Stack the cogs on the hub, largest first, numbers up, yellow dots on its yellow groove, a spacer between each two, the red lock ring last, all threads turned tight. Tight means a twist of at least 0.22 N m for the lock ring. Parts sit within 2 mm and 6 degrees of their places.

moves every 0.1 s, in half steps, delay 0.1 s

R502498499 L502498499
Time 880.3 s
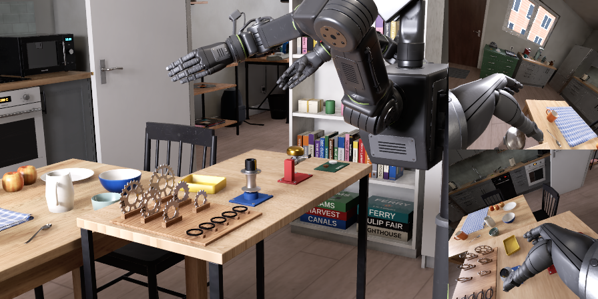C513 R547555714439561448456528585081t513490603i518589604m503590605r489590602l476588586e644541758 L475533610424544548553500585081t513510603i518411604m503411605r489410602l476412586e558506545

hold
Ri501500500r500491501l500498501
Rm501500500r500464495l502480506
Ri502500500m502500500r502446473l505455497
Rr502457456l506448473
Rr502480463l503468461
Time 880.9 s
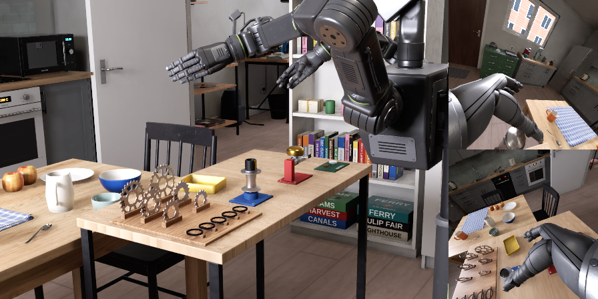C513 R546555714439561448456528585081t513490603i519589604m504590605r489553596l478566591e644541758 L475533611424545548553500585081t513510603i518411604m503411605r489410602l476412586e558506545

Rl502489470
Rl500500486
Rr500500495l501500495
Rr500500498l501500498 B500503501
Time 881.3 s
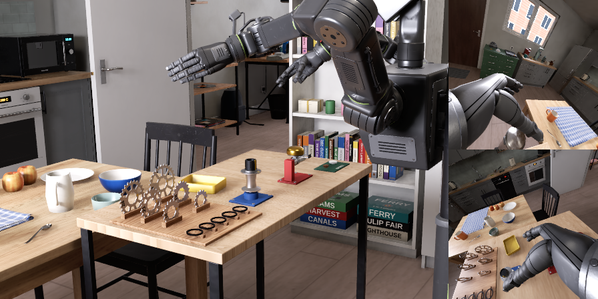C513 R546555714439561448456528585081t513489603i520589604m505590605r491533559l482532552e644541758 L475533611424545548553500585081t513510603i518411604m503411605r489410602l476412586e558506545

Rr500500498l500500499 B500509502
Rr500500499 B499519505
B498528507
B497538510
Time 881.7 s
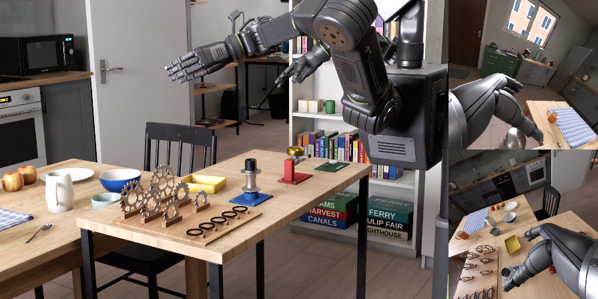C513 R544555710440560448455528585081t513489603i520589604m505590605r491533556l482532551e639541753 L474533606424545547553501585081t513510603i518411604m503411605r489410602l476412586e555506539

L499502489 B497546512
B497553514
B497559515
B496564516
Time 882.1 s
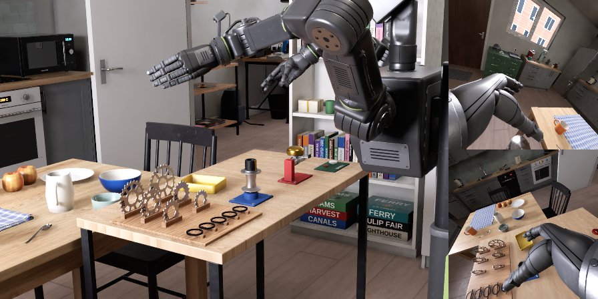C513 R530555689442560446452528583081t513489603i520589604m505590605r491533556l482532551e623541735 L464533583422544544550500587081t513510603i518411604m503411605r489410602l476412586e548506518

B496567517
B495569518
B495570519
B495570518
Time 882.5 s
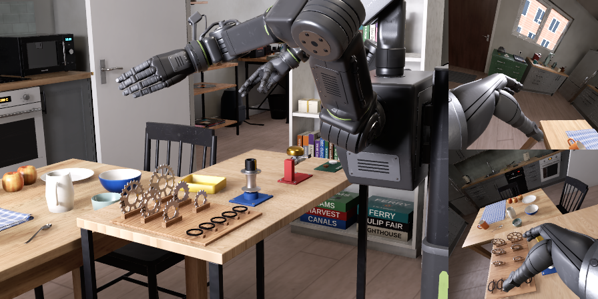C513 R515555664444560443448528581081t513489603i520589604m505590605r491533556l482532551e609541717 L454533555420545541546500589081t513510603i518411604m503411605r489410602l476412586e542506497

B496568518
R503500501 B496564517
B496559516
B497553513
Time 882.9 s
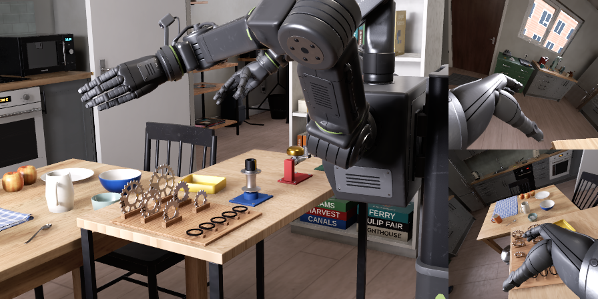C513 R498555630448561440444528578081t513489603i520589604m505590605r491533556l482532551e586541686 L442534517418545536541500591081t513510603i518411604m503411605r489410602l476412586e533506462

B498547512
B498539510
B498530508
B499520505
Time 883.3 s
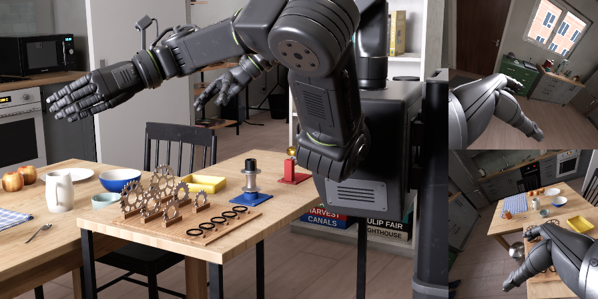C513 R489555612449561439441528576081t513489603i520589604m505590605r491533556l482532551e577541673 L437534498417545534538500593081t513510603i518411604m503411605r489410602l476412586e530506448

B499510503
hold
hold
hold
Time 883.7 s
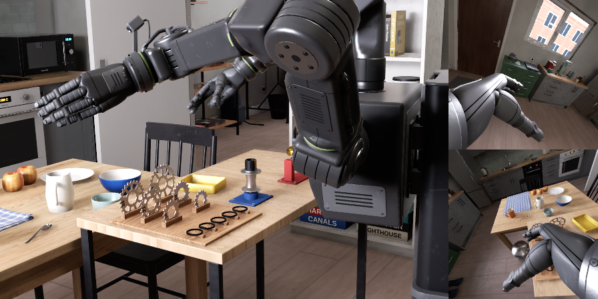C513 R487555606450561438441528575081t513489603i520589604m505590605r491533556l482532551e575541668 L436533492417545533537500593081t513510603i518411604m503411605r489410602l476412586e529506443

hold
hold
hold
hold
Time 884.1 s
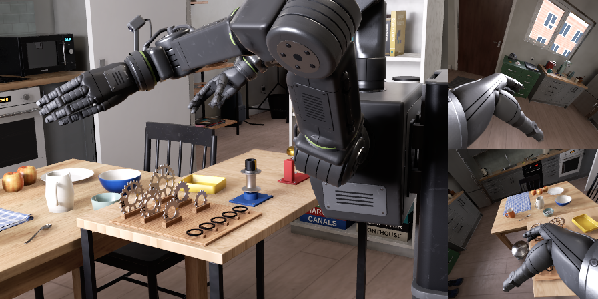C513 R487555606450561438441528575081t513489603i520589604m505590605r491533556l482532551e574541668 L436533491417545533537500593081t513510603i518411604m503411605r489410602l476412586e529506443

hold
hold
R500502509498502501500
R495508530496504502500
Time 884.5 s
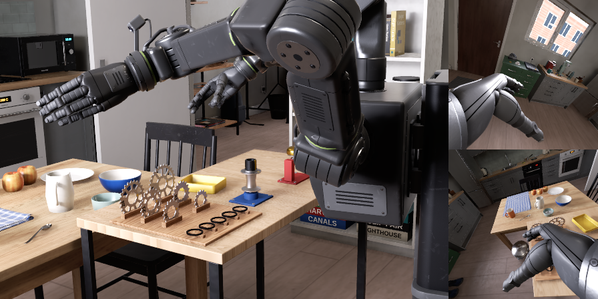C513 R487555606450561438441528575081t513489603i520589604m505590605r491533556l482532551e574541668 L436533492417544533537500593081t513510603i518411604m503411605r489410602l476412586e529506443

R490518564494510505500e534544514
R489534605492516506500e557566518
R494552647493524508500e580576515
R511572683498532505500e601574509
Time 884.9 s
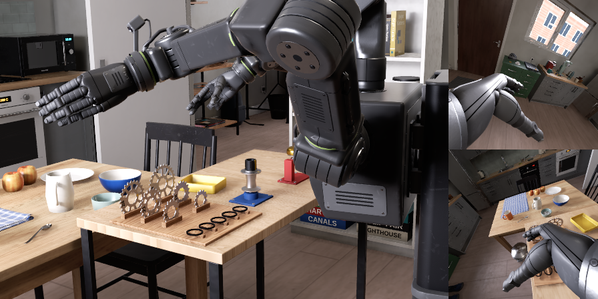C513 R484558618445557439445530578081t513489603i520589604m505590605r491533556l482532551e583550670 L436533491417545533537500593081t513510603i518411604m503411605r489410602l476412586e529506443

R535590709510538502500e621558499
R564600721521540496500e630538487
R592600718531540491500e629514474
R611588704538536483500e619494468
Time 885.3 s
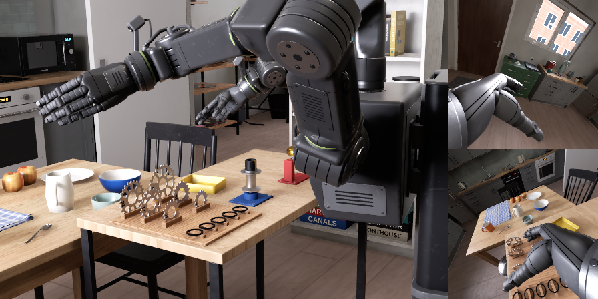C513 R489572650434558452459526587081t513489603i520589604m505590605r491533556l482532551e599557670 L436533492417545533537500593081t513510603i518411604m503411605r489410602l476412586e529507443

R618570678541530479500e599472465 Le496494500
R610550644539522475500e577462467
R590532605534516478500e552460473
R558514565523510484500e528468484
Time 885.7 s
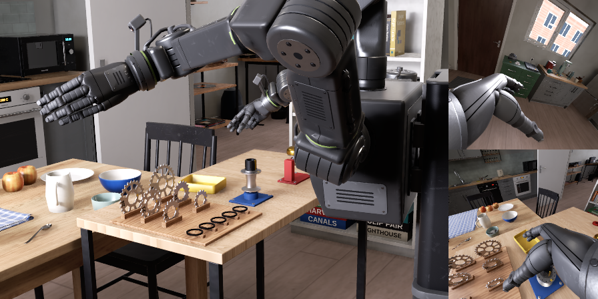C513 R510587685436574481479507598081t513489603i520589604m505590605r491533556l482532551e619553663 L436533492417544533537500593081t513510603i518411604m503411605r489410602l476412586e529506443

R532504531513504491500e512486492
Re507494496
hold
hold
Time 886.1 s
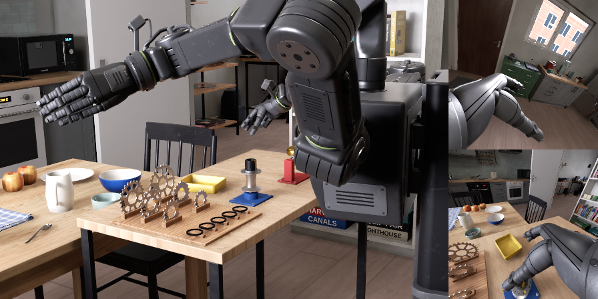C513 R516588692440579489482500598081t513489603i520589604m505590605r491533556l482532551e621551661 L436533492417545533537500593081t513510603i518411604m503411605r489410602l476412586e529506443

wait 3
R503498496
hold
R503496496
hold
R501498497
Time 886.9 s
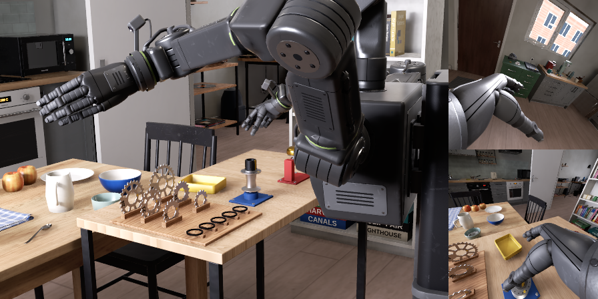C513 R516588691440579489482500598081t513489603i520589604m505590605r491533556l482532551e621551661 L436533492417545533537500593081t513510603i518411604m503411605r489410602l476412586e529506443

hold
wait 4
R480502501500492500500t500505501i500492501m500495500
R454508503500480500500t500510501i500487501m500489500
R415516510500464500500t500511501i500486501m500488500
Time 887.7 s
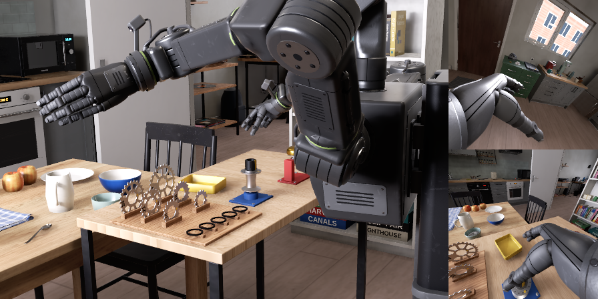C513 R514588691440579487480500598081t513492604i520584605m505587605r491533556l482532551e619552663 L436533492417544533537500593081t513510603i518411604m503411605r489410602l476412586e529506443

R386522514502454499500t500513500i500489500m500488500
R367526517503446501500t500512500i500489500m500488500
R358526517503442501500t500512500i500489500m500488500
R358526517503442501500t500513500i500489500m500488500
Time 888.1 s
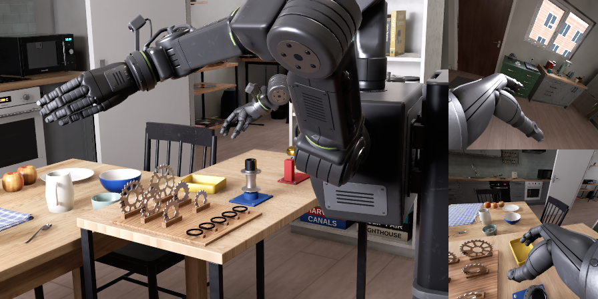C513 R498592693445580474458500591053t513506604i520570606m505573605r491533556l482532551e606561668 L436533492417545533537500593081t513510603i518411604m503411605r489410602l476412586e529506443

R357526515503442501500t500511500i500489500m500488500
R361528513504444500500t500510500i500494500m500490500
R369532509504448503500t500503500i500495500m500495500
R397546497504460503500t500503500m500497500
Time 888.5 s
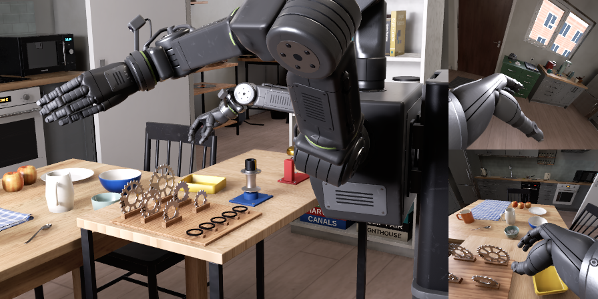C513 R474597696458580457429500570026t513519605i520557606m505558605r491533556l482532551e577572669 L436533492417544533537500593081t513510603i518411604m503411605r489410602l476412586e529506443

R429556485503474501500t500502499i500497499m500498499
R461556482t501509498i500495498m500495498r500500498l501501498
R481546485t500501500i500499500m500499500r500500499l501501500
R494528492t500505499i500498500m500498500l500500499
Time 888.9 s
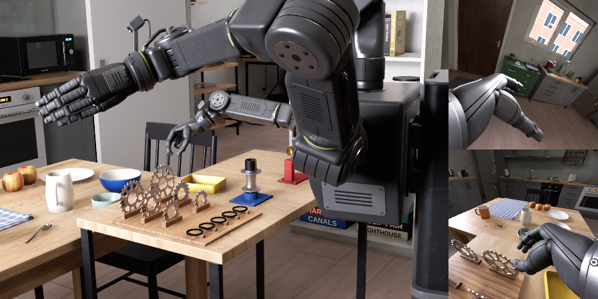C513 R459606695467580450417499555015t513525604i520552604m505553604r492533555l482533550e555576662 L436533492417545533537500593081t513510603i518411604m503411605r489410602l476412586e529506442

Rt499498501i500503501m500502501l500500501
hold
hold
hold
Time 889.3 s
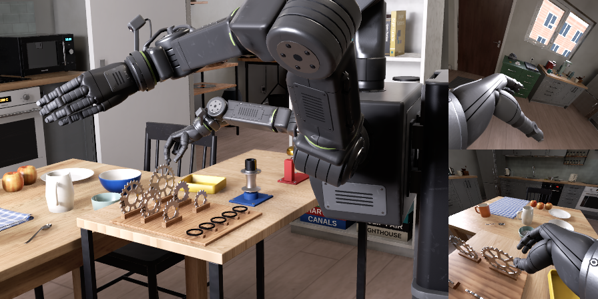C513 R458609694466580451417499555018t512524604i520555605m505555605r492533555l482533550e554577661 L436533492417545533537500593081t513510603i518411604m503411605r489410602l476412586e529506442

hold
hold
R504500498
R504500500
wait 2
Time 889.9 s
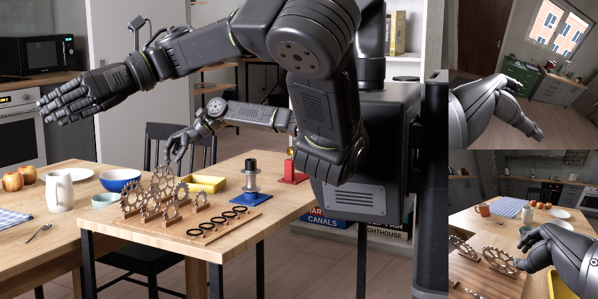C513 R458609694466580451417499555019t512524604i520555605m505555605r492533555l482533550e554577662 L436533492417545533537500593081t513510603i518411604m503411605r489410602l476412586e529506442

hold
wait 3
R500502491
R496508484501500502500
R493516477
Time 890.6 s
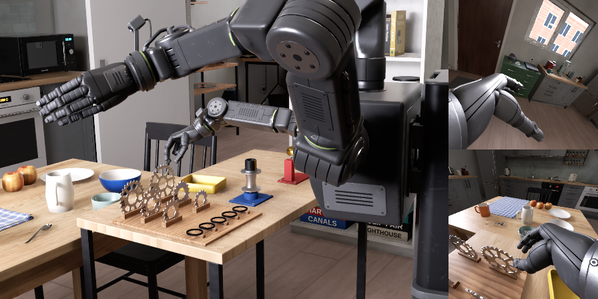C513 R458610694466580451417499555019t512524604i520555605m505555605r492533555l482533550e555577662 L436533492417545533537500593081t513510603i518411604m503411605r489410602l476412586e529506442

R490520476
R492518480
R494516485e495504498
Re497498499
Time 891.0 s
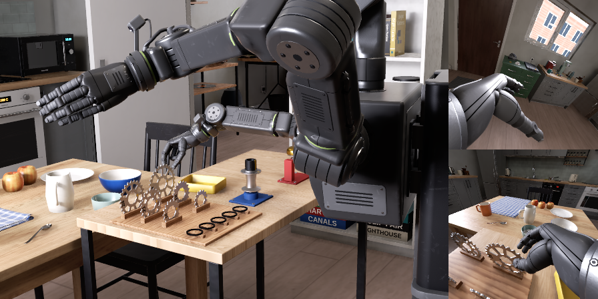C513 R456613690466580451417498555019t512524604i520555605m505555605r492533555l482533550e555580661 L436533492417545533537500593081t513510603i518411604m503411605r489410602l476412586e529506442

R500502496
hold
hold
Rt500503500i500497500m500497500
R502498499t500505500i500495500m500495500
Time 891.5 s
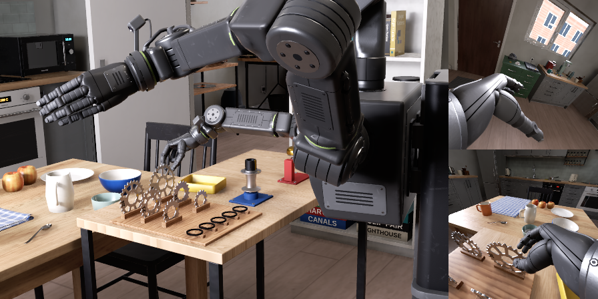C513 R456614689466580451417498555018t512524604i520555605m505555605r492533555l482533550e555579661 L436533492417544533537500593081t513510603i518411604m503411605r489410602l476412586e529506442

Rt500505500i500495500
Rt500505500i500494500m500495500
Rt500505500i500494500m500495500
Rt500505500i500494500m500495500
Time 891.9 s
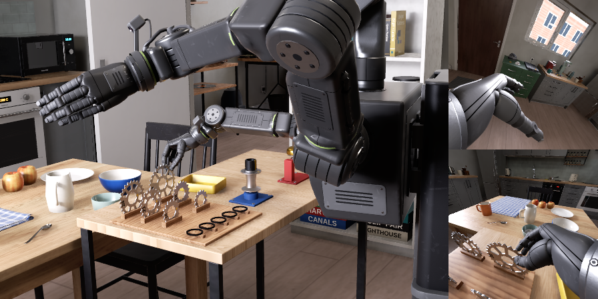C513 R456614690466580451417498555005t513530605i520548606m505548605r492533555l482533550e555579661 L436533492417545533537500593081t513510603i518411604m503411605r489410602l476412586e529506442

Rt500505500i500494500m500495500
Rt500505500m500495500
Rt501511495i498494497m500496497l500500499
Rt503523489i497489495m499491494r500500498l500500498
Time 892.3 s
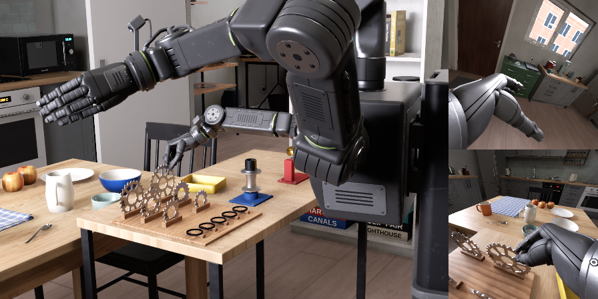C513 R456614690466580451417498555000t513533605i520544606m505544606r492533555l482533550e555579661 L436533492417544533537500593081t513510603i518411604m503411605r489410602l476412586e529506442

Rt505531482i496485492m499487491l501500498
Rt504529483r500500497l501500498
Rt504529484i496484492m499486492l501500498
Ri497483492r500500498
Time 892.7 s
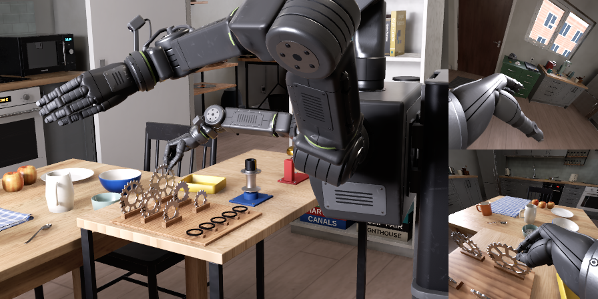C513 R456614690466580451417498555000t512535604i518544605m504544604r492533553l482533548e555579661 L436533492417545533537500593081t513510603i518411604m503411605r489410602l476412586e529506442

Rr500500498l500500498
hold
Rm498487492r500500498l500500498
R502492499
R502482499
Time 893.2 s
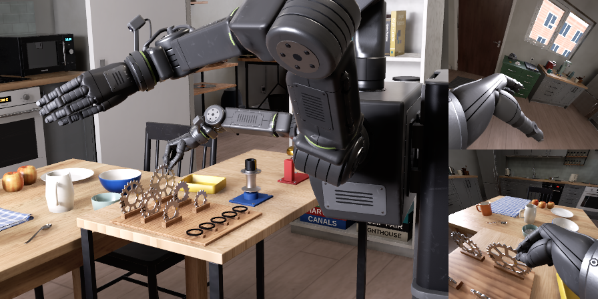C513 R456614690466580451417498555000t512535604i519543606m506544604r492533550l482533545e555579661 L436533492417545533537500593081t513510603i518411604m503411605r489410602l476412586e529506442

R502458499r500501498l500501498
R501436497
R505414497500500500500
R513406498495504498500
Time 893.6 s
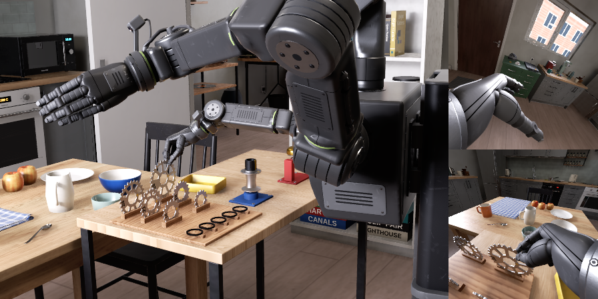C513 R456609690466580451417498556000t512535604i519544606m505544604r492534548l482534543e556577662 L436533492417545533537500593081t513510603i518411604m503411605r489410602l476412586e529506442

R532424501482516496500r500501500l500501500
R554452504470530493500
R573478505460540491500
R581490505454546490500
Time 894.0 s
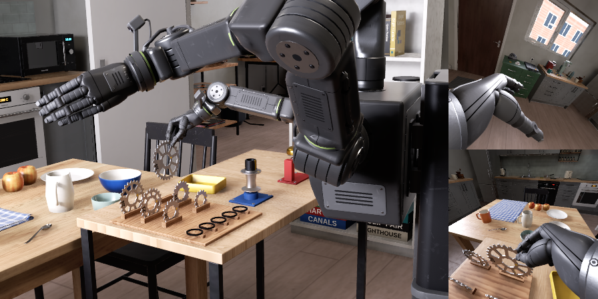C513 R460596690463577448422505562000t512535604i519544606m505544604r492535548l482535543e561573665 L436533492417545533537500593081t513510603i518411604m503411605r489410602l476412586e529506442

R583496504452546491500m499487493r499501499e594488521
R583496504450548490500
R585498504450546490500
R585498504450546490500
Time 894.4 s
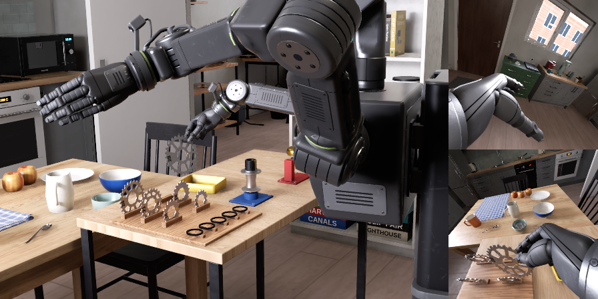C513 R475594691450562440445531578000t512535604i519544606m505544605r491535547l482535543e581570670 L436533492417545533537500593081t513510603i518411604m503411605r489410602l476412586e529506442

R585498504452546489500
R585498504452548489500
R585498504452548489500
R584500502450548490500
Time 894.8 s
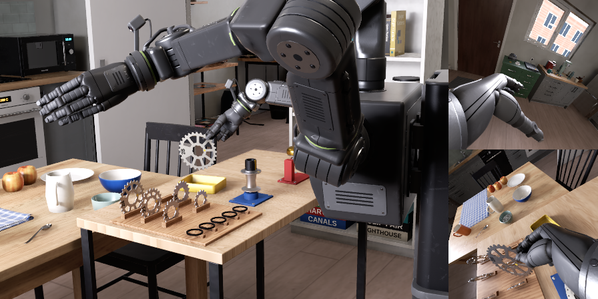C513 R487593691437550440467553578000t512535604i519544606m505544605r491535547l482535543e592568670 L436533492417545533537500593081t513510603i518411604m503411605r489410602l476412586e529506442

R584506502450546490500
R584510502450546490500
R584516502452546489500
R583516500452546489500
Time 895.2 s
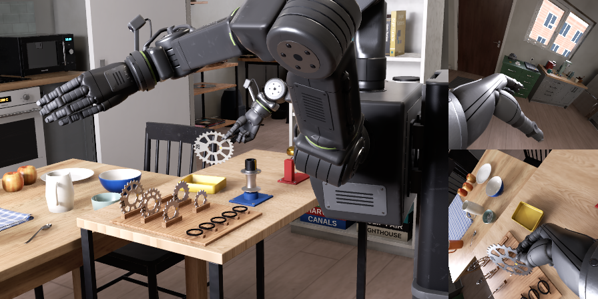C513 R501594692424537447492576565000t512535604i519544606m505544605r491535547l482535543e606562668 L436533492417545533537500593081t513510603i518411604m503411605r489410602l476412586e529506443

R583518500452546489500
R583516500452546489500
R583516500452548489500
R580516499452546489500
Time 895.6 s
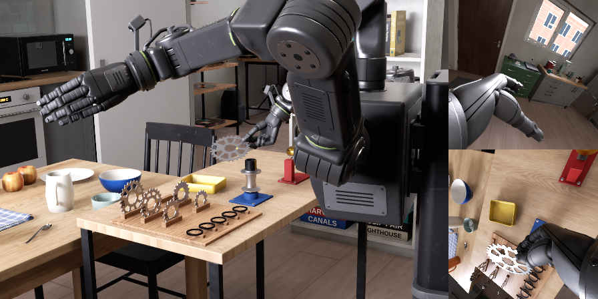C513 R514597693412528461512591540000t512535604i519544606m505544605r491535547l482535543e616554664 L436533492417544533537500593081t513510603i518411604m503411605r489410602l476412586e529506443

R573522498457542491500
R560524498464534491500
R540528500478522496500
R520526499487510497500
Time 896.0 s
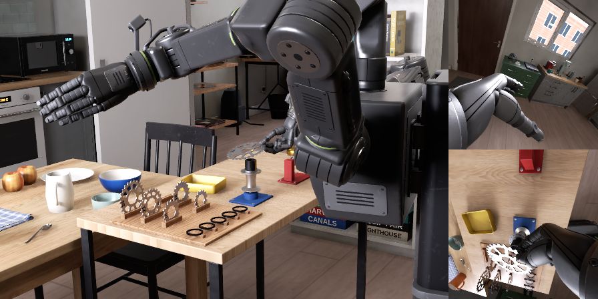C513 R528601693405525480525597507000t512535604i519543606m505544605r491535547l482535543e624547659 L436533492417544533537500593081t513510603i518411604m503411605r489410602l476412586e529506443

R508518498
hold
hold
hold
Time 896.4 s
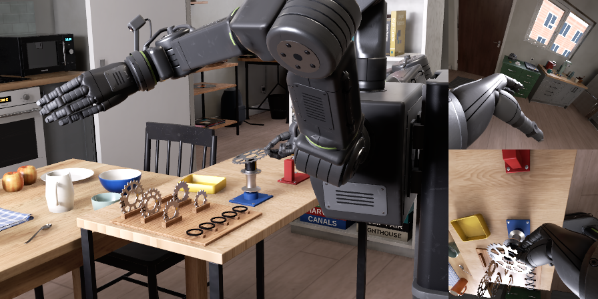C513 R529604694405525481525597503000t512535604i519543606m505544605r491535547l482535543e624547659 L436533492417545533537500593081t513510603i518411604m503411605r489410602l476412586e529506443

hold
hold
R499496498
hold
hold
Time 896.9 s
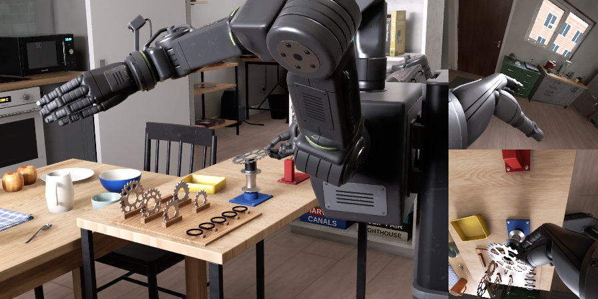C513 R529604693405526481525597503000t512535604i519543606m505544605r491535547l482535543e624547659 L436533492417545533537500593081t513510603i518411604m503411605r489410602l476412586e529506443

R501498497
hold
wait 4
R501504497500502504500
R501510497498504510500
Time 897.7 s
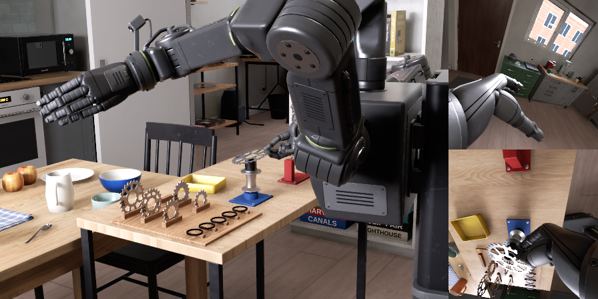C513 R529604693405525481525597503000t512535604i519543606m505544605r491535547l482535543e624547660 L436533492417545533537500593081t513510603i518411604m503411605r489410602l476412586e529506443

R502514495498506514500
R503516496498506514500
R503512496498504510500
R504508498
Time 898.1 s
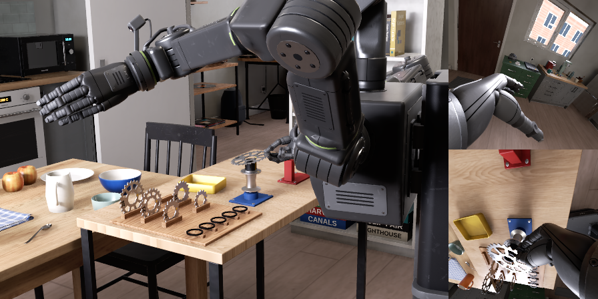C513 R529607693403518484518598501000t512535604i519543606m505544605r491535547l482535543e625548659 L436533492417545533537500593081t513510603i518411604m503411605r489410602l476412586e529506443

R504506498
hold
hold
R504500498
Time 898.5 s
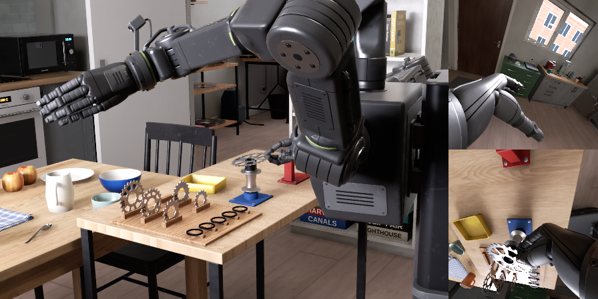C513 R529608693403517484517599501000t512535604i519543606m505544605r491535547l482535543e625548659 L436533492417545533537500593081t513510603i518411604m503411605r489410602l476412586e529506443

R505500497
R506502499500500504500
R506504499500500509500
R506508499499500512500
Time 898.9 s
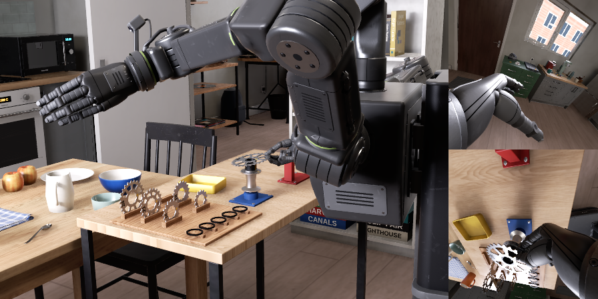C513 R530609693402515484515599501000t512535604i519543606m505544605r491535547l482535543e625548659 L436533492417545533537500593081t513510603i518411604m503411605r489410602l476412586e529506443

R505508497498500514500
R504510498498500514500
R504510498498500514500
R502510499498502514500
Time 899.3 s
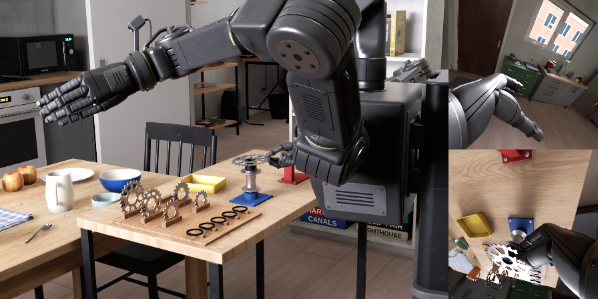C513 R530610693402507484507600500000t512535604i519543606m505544605r491535547l482535543e626550659 L436533492417545533537500593081t513510603i518411604m503411605r489410602l476412586e529506443

R503506501
hold
hold
hold
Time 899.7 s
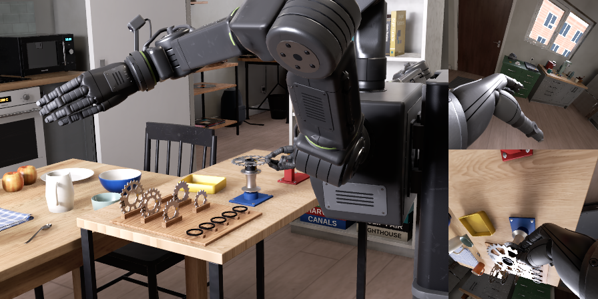C513 R530611693401503485503600500000t512535604i519543606m505544605r491535547l482535543e626551659 L436533492417545533537500593081t513510603i518411604m503411605r489410602l476412586e529506443

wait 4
R503504496501502502500
R503510496500504504500e505510497
R503514496e504518500
R502516499500502504500
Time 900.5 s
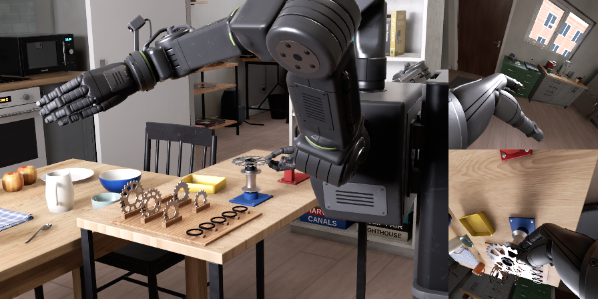C513 R530612693401502486502600500000t512535604i519543606m505544605r491535547l482535543e626553659 L436533492417545533537500593081t513510603i518411604m503411605r489410602l476412586e529507443

R502516499
R502518499
R504516498e499514503
R502514499
